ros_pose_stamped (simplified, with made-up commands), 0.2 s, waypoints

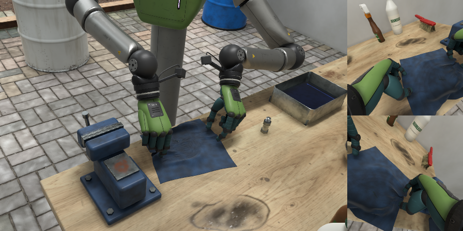R 640 184 928, 3 -4 -100, 72 69 -1, 17, tips 14 25 124, 17 69 127, 6 43 74, -10 40 66, -21 40 59. L 512 314 929, 29 -29 -91, -71 -70 -1, 25, tips 15 -19 124, 15 -75 126, 6 -44 74, -10 -40 66, -22 -39 59. Camera 1224 361 1518, -77 -19 -62, -30 95 9
right_pose: {position: {x: 0.6401, y: 0.1838, z: 0.9282}, orientation: {x: 0.391, y: 0.920, z: -0.014, w: 0.023}}
right_gripper: {position: 0.0168}
right_thumb: {thumb_x: 0.0137, thumb_y: 0.0245, thumb_z: 0.1241}
right_index: {index_x: 0.0166, index_y: 0.0693, index_z: 0.1267}
right_middle: {middle_x: 0.0065, middle_y: 0.0434, middle_z: 0.0744}
right_ring: {ring_x: -0.0099, ring_y: 0.0403, ring_z: 0.0659}
right_little: {little_x: -0.0213, little_y: 0.0395, little_z: 0.0594}
left_pose: {position: {x: 0.5122, y: 0.3137, z: 0.9286}, orientation: {x: 0.902, y: -0.378, z: 0.193, w: 0.077}}
left_gripper: {position: 0.0247}
left_thumb: {thumb_x: 0.0147, thumb_y: -0.0194, thumb_z: 0.1242}
left_index: {index_x: 0.0154, index_y: -0.0746, index_z: 0.1258}
left_middle: {middle_x: 0.0062, middle_y: -0.0436, middle_z: 0.0738}
left_ring: {ring_x: -0.0099, ring_y: -0.0404, ring_z: 0.0658}
left_little: {little_x: -0.0216, little_y: -0.0390, little_z: 0.0594}

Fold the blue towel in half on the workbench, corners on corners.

right_pose: {position: {x: 0.6401, y: 0.1838, z: 0.9272}, orientation: {x: 0.399, y: 0.917, z: -0.014, w: 0.022}}
right_gripper: {position: 0.0157}
right_thumb: {thumb_x: 0.0142, thumb_y: 0.0247, thumb_z: 0.1242}
right_index: {index_x: 0.0157, index_y: 0.0691, index_z: 0.1263}
right_middle: {middle_x: 0.0065, middle_y: 0.0434, middle_z: 0.0746}
right_ring: {ring_x: -0.0099, ring_y: 0.0404, ring_z: 0.0662}
right_little: {little_x: -0.0210, little_y: 0.0396, little_z: 0.0594}
left_pose: {position: {x: 0.5156, y: 0.3145, z: 0.9276}, orientation: {x: 0.897, y: -0.390, z: 0.192, w: 0.080}}
left_gripper: {position: 0.0259}
left_thumb: {thumb_x: 0.0147, thumb_y: -0.0183, thumb_z: 0.1247}
left_index: {index_x: 0.0149, index_y: -0.0750, index_z: 0.1261}
left_middle: {middle_x: 0.0062, middle_y: -0.0434, middle_z: 0.0732}
left_ring: {ring_x: -0.0100, ring_y: -0.0406, ring_z: 0.0652}
left_little: {little_x: -0.0212, little_y: -0.0392, little_z: 0.0589}
